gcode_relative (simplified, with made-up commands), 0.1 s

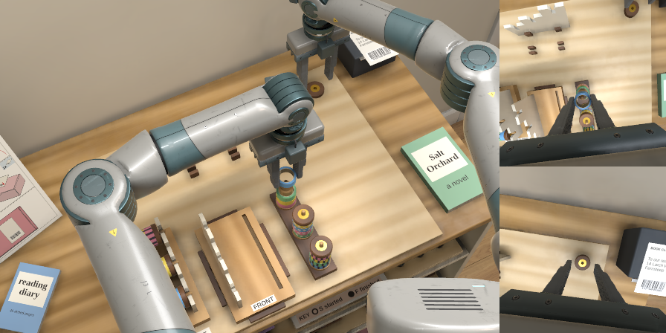R 784 -266 62, 0 0 -100, 0 -100 0, 56. L 548 -71 143, 0 0 -100, 0 -100 0, 39. Base. Camera -10 209 1279, 47 -17 -87, -42 -90 -5

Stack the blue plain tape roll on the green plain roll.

T2 G91 G1 X0.3 Y-0.1 Z-10.5 A0.0 B0.0 C0.0 S36.4
